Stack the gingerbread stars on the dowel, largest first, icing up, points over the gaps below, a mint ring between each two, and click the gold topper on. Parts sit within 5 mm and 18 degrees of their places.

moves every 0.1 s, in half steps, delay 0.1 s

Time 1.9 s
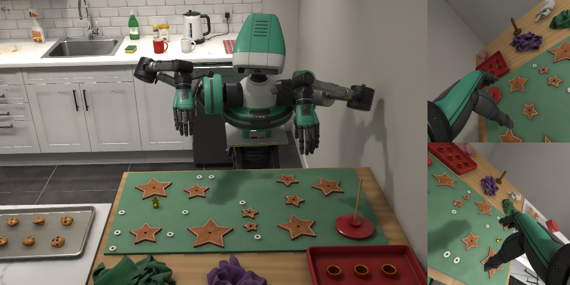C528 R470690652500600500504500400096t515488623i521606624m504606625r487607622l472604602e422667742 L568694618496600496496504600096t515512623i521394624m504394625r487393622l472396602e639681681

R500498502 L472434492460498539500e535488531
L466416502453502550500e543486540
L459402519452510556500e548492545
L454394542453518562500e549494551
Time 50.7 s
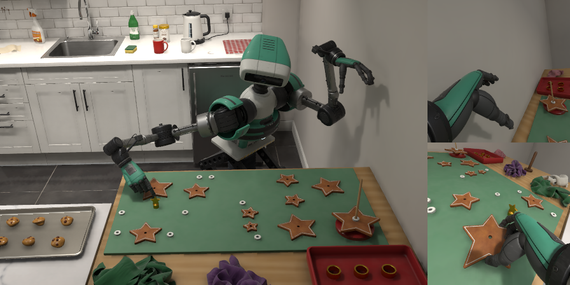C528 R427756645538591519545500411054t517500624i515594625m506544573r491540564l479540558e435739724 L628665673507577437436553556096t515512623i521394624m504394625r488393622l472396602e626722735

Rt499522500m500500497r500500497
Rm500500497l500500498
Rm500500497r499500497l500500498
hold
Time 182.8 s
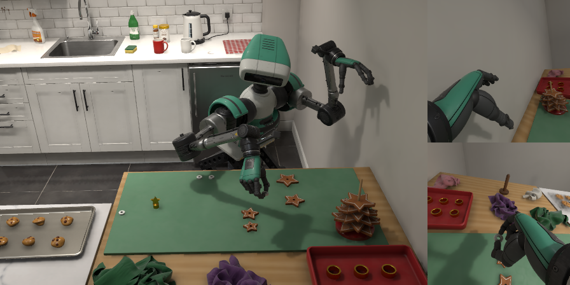C528 R538719578539591485463500407007t518531607i518562607m506545565r490542558l478541552e466716657 L628665673507577437436553556096t515512623i521394624m504394625r488393622l472396602e626722735

R628462495498482498500
R629466497498482500500m500500502
R629464497498480500500i501497499m500500501
R629464497500480498500
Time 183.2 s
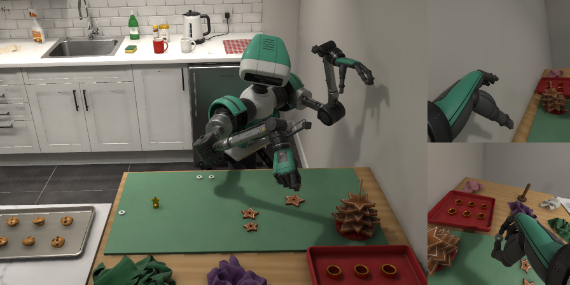C528 R566712577540591490476500403007t517531607i518563607m506544567r490541560l479540554e488713647 L628665673507577437436553556096t515512623i521394624m504394625r488393622l472396602e626722735

R628466495500482498500t501504498i501496498m500500499r499500499l500500499
R628468495498482500500m500501498r499501498l500501499
R622478496498482500500
R608490498498484498500i500496499m500500498l500501499
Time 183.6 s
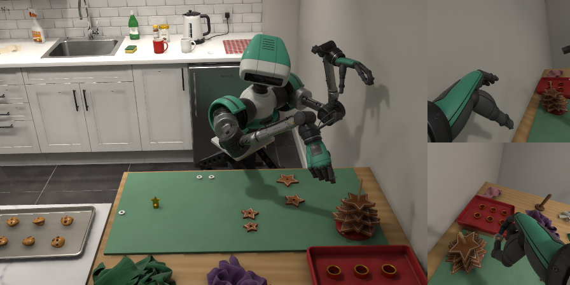C528 R593705577541591497491500400007t518532606i518562607m506544566r490542558l478541553e513707646 L628665673507577437436553556096t515512623i521394624m504394625r488393622l472396602e626722735

R580498497498490498500
R548502496498494498500
R520502496
R504500498t500503499
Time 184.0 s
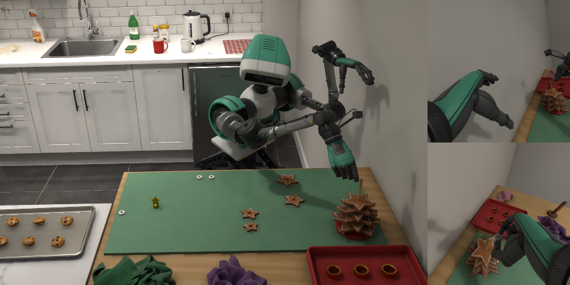C528 R608705577542591499498500400007t518532606i518562608m506544565r490542558l478542552e530701652 L628665673507577437436552556096t515512623i521394624m504394625r488393622l472396602e626722735

Rt500502499i500498499m500500501l501499501
Rm500500502r500499501
Rr500499502l501499502
Rm500500502
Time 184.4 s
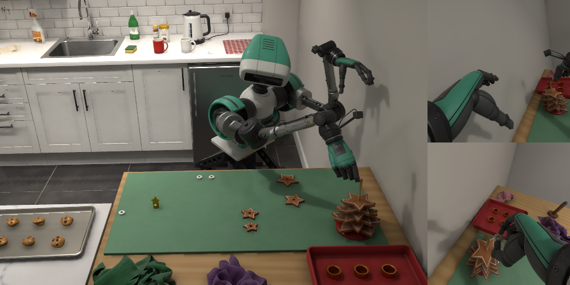C528 R608705576542591499498500400007t518531606i518562608m506544566r490542559l479541553e531701652 L628665673507577437436553556096t515512623i521394624m504394625r488393622l472396602e626722735

hold
hold
R511500505
R523500507
R527502509
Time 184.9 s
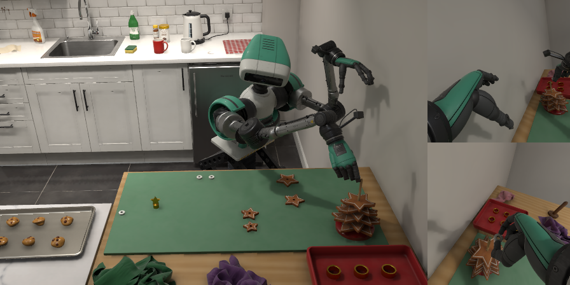C528 R610705577542591499498500400007t518531606i518562608m506544567r490541560l479540554e532701652 L628665673507577437436553556096t515512623i521394624m504394625r488393622l472396602e626722735

R525502509
R515502506
R506502503
R500508500
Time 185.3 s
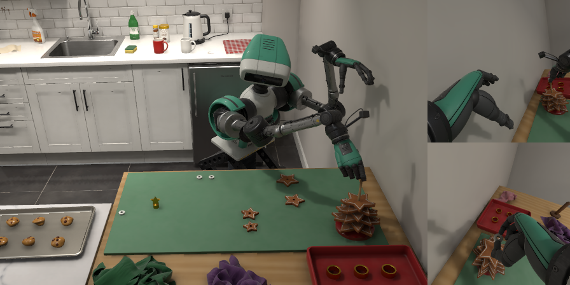C528 R614705578542591499498500400007t518531606i518562608m506544567r490541560l479540554e536700654 L628665673507577437436552556096t515512623i521394624m504394625r488393622l472396602e626722735

R500512500
R498514500
R498514500e487504491
R498516500
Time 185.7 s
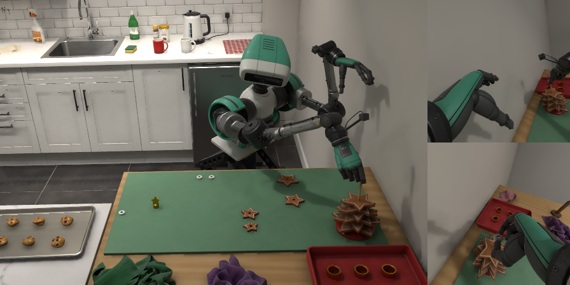C528 R614708578542591499498500400007t518531606i518562608m506544567r490541560l479540554e535702653 L628665673507577437436552556096t515512623i521394624m504394625r488393622l472396602e626722735

R500512500
R500510500
hold
hold
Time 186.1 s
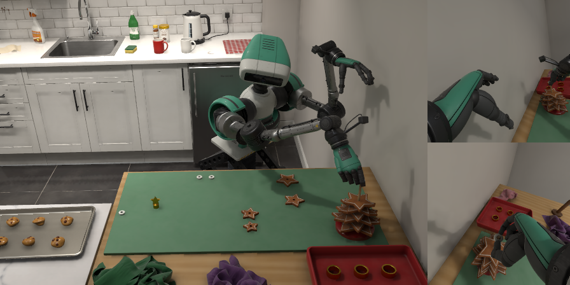C528 R614711578542591499498500400007t518531606i518563608m506544567r490541560l479540554e533703652 L628665673507577437436553556096t515512623i521394624m504394625r488393622l472396602e626722735

hold
hold
R500510500
R500526500
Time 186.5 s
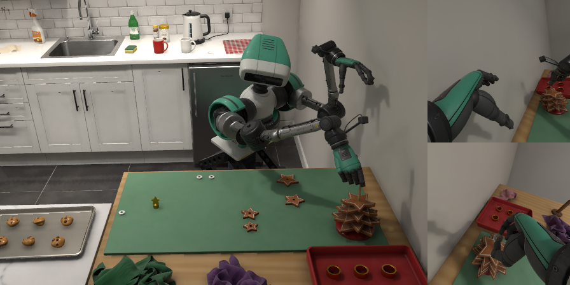C528 R614711578542591499498500400008t518531607i518564608m506544567r490541560l479540554e533703652 L628665673507577437436553556096t515512623i521394624m504394625r488393622l472396602e626722735

R500548500
R500562500
R500566500
R500558500
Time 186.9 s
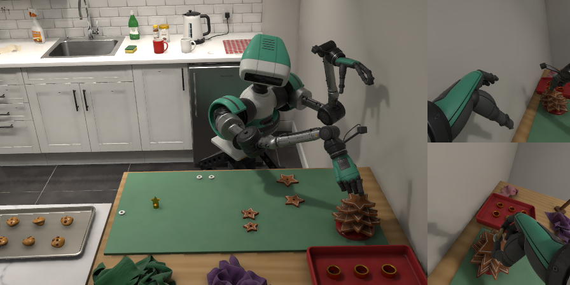C528 R614722578542591499498500400008t518531607i518564608m506544567r490541560l479540554e529709650 L628665673507577437436552556096t515512623i521394624m504394625r488393622l472396602e626722735

R500540500
R500524500
R500510500
hold
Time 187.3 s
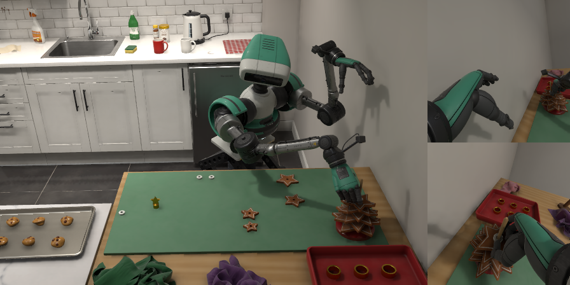C528 R614729578543590499498500400008t519531606i517565608m506544567r490541560l479540554e526714648 L628665673507577437436553556096t515512623i521394624m504394625r488393622l472396602e626722735

hold
Ri501494497
R500504500
Rt499504499i501493497m500500499r500500499l500501499
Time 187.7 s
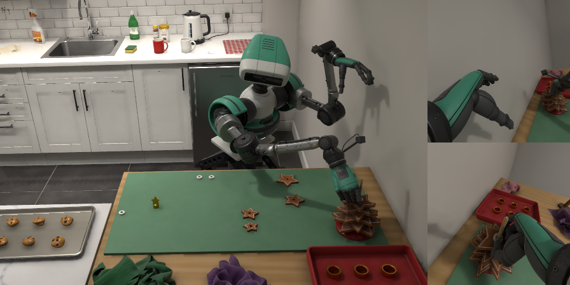C528 R614729578543590499498500400009t519531606i517564608m506544567r490541560l479540554e526715648 L628665673507577437436553556096t515512623i521394624m504394625r488393622l472396602e626722735

Rm500500498r500501498
Rl500501498
Rm500500498
Rt500502500i501497499m500501500l501500500
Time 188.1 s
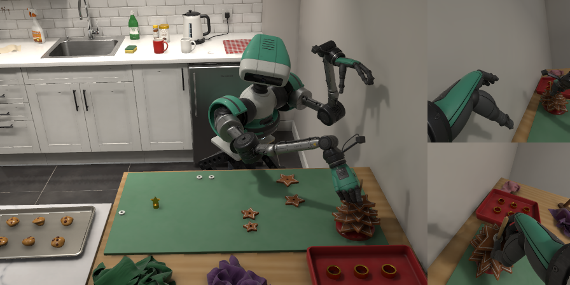C528 R614729578543590499498500400009t518530606i518564608m506544566r490542558l478541553e526715648 L628665673507577437436553556096t515512623i521394624m504394625r488393622l472396602e626722735

R500502500t501500500i500501500m500500501r500499501l500500501
Rt500499500
Rt500498500i500502500
Rt499497501i499502500
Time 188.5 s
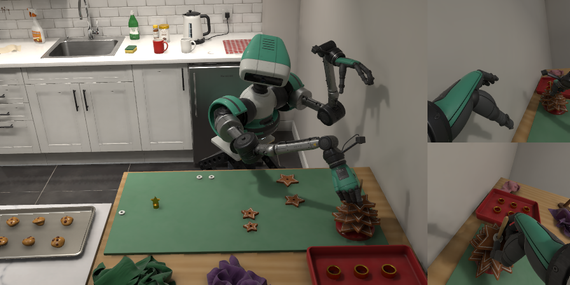C528 R614729578542591499498500400010t519530606i518565608m506544566r490541559l478541553e526715648 L628665673507577437436553556096t515512623i521394624m504394625r488393622l472396602e626722735

R500498500t499496501i499504500
R498488500t499494500i499507500m500500503r500500502l500500502
R494474501500498500500t498494500i499507500m500500505r500498503
R472458501500494500500i500503500m500500506r500498503l501498503
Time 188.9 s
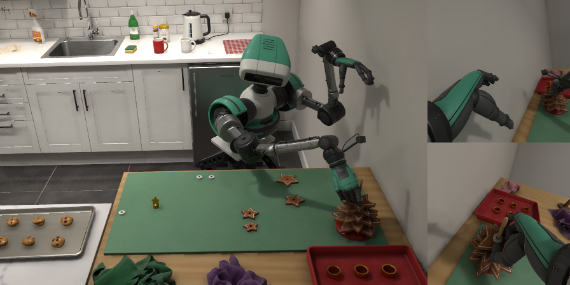C528 R614728578542591499498500400019t518524607i517571608m506544568r490541560l478541555e526714648 L628665673507577437436553556096t515512623i521394624m504394625r488393622l472396602e626722735

R440448505500488500500t499499500r500499503l501498503
R412454520500480500500t499495500i499504499m500500503l500500502e407500483
R394468542500474500500t498490506i498510506r500500502l500500502e378512486
R391486563502470500500t499488511i499509510r500500502e365522498
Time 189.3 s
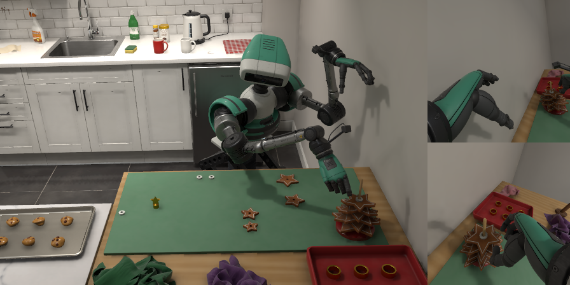C528 R600719581542591503509499400026t516519607i516575608m506544573r490540564l478540558e516713646 L628665673507577437436552556096t515512623i521394624m504394625r488393622l472396602e626722735

R394496579502470500500e368522509
R406508591502470500500i500504505r500501501e372518523
R415518602502468502500t499498502l501500501
R430526609502468502500t500499501
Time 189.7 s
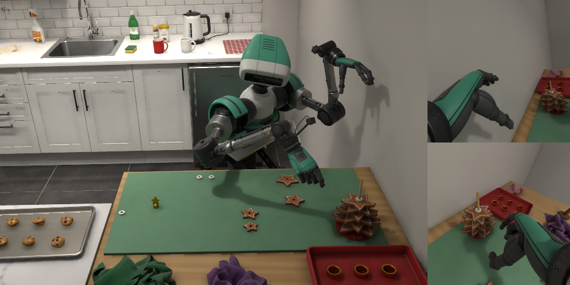C528 R579719598541590511529499404041t515508618i515585619m506544574r490540566l478540559e487717647 L628665673507577437436552556096t515512623i521394624m504394625r488393622l472396602e626722735

R445538613502468502500
R461546617502468500500
R478552619502468500500
R486558620502470502500
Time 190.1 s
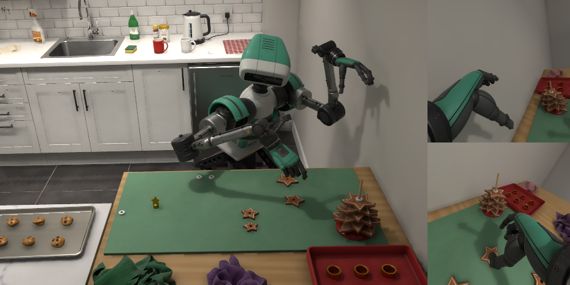C528 R568727622537591520549499413043t515508618i515586619m506544574r490540566l479540560e465717658 L628665673507577437436552556096t515512623i521394624m504394625r488393622l472396602e626722735

R489564618502470502500
R487566610502470500500e449486550
R481568601502472500500
R479556579502478500500
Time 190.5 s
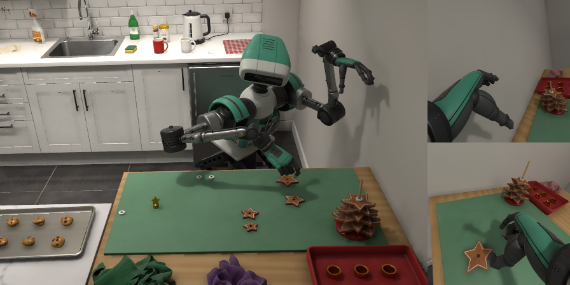C528 R565741646531591527567499425043t515508618i515586619m506544574r490540566l479540560e452714668 L628665673507577437436552556096t515512623i521394624m504394625r488393622l472396602e626722735

R482542554502484500500
R489524527
R495510511502496500500
hold
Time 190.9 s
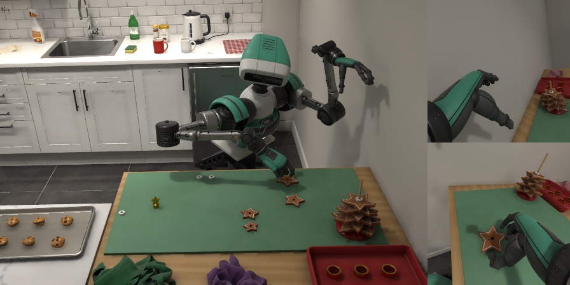C528 R561748656529591530573499432043t515508618i515586619m506544574r490540566l479540560e446711676 L628665673507577437436553556096t515512623i521394624m504394625r488393622l472396602e626722735

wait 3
Rt500499500i500501501
Rt501495503i500506504
Rt501488505i500513505
Rt499485504i500516503
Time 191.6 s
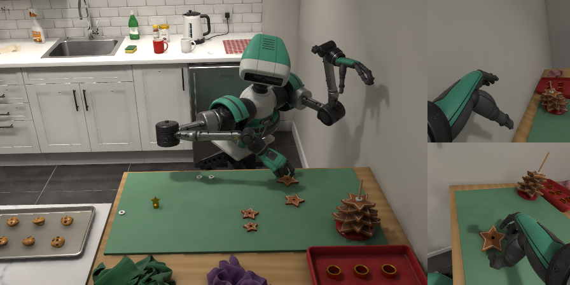C528 R561748656529591531574500432046t516506619i515589621m506544574r490540566l479540560e446711676 L628665673507577437436553556096t515512623i521394624m504394625r488393622l472396602e626722735

Rt498488502i500508502
Rt502493500i501505499
Rt500496499
hold
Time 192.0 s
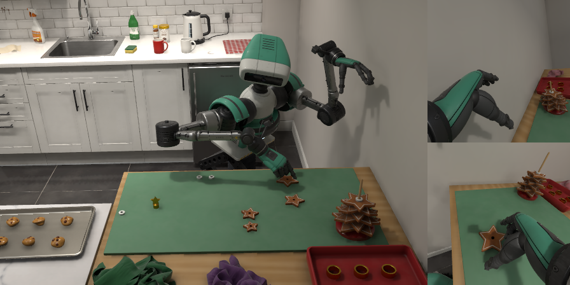C528 R561748656529591531574500432069t515490624i515602625m506544574r490540566l479540560e446711676 L628665673507577437436553556096t515512623i521394624m504394625r488393622l472396602e626722735

Rt499499500
Rt500510501i500496500
R502500500t500516501i499490500
R502502500t500515501i500491500
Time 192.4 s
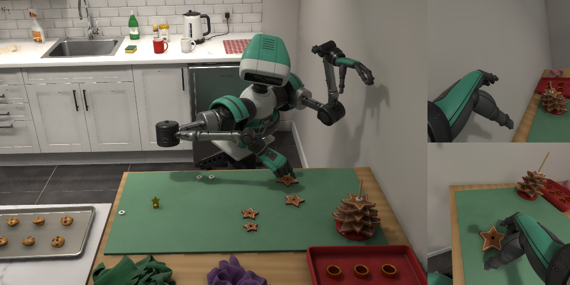C528 R561748656529591531574500432062t515494624i516597626m506544574r490540566l479540560e446711676 L628665673507577437436553556096t515512623i521394624m504394625r488393622l472396602e626722735

R502502498t500506500i500494499
R502504498t500502500i500502499
R504504498t500508500i500498500l500500499
R504504498t500503500i500499500l500499500
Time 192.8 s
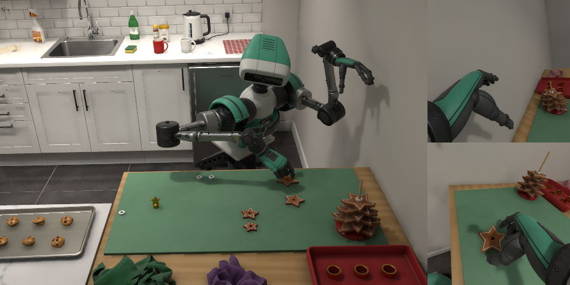C528 R562749656529591531574500432049t515504624i515591625m506544574r490540566l479540560e446711676 L628665673507577437436553556096t515512623i521394624m504394625r488393622l472396602e626722735

R504504498t500502500i500495500
R504504498t500503500i500497500
R502504498t500511500i500491500m500500498r500500498l500501498
R502504496t500501500i500499500m500499500r500500501l500501500
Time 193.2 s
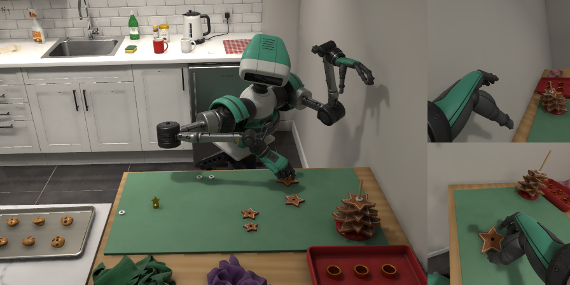C528 R563750655529591531574500432041t515509624i515587626m506544574r490540566l479539559e447712675 L628665673507577437436553556096t515512623i521394624m504394625r488393622l472396602e626722735

R502504496t500496500m500500501r500500501l500500501
R504504498r500500501
R504504498
R502504498
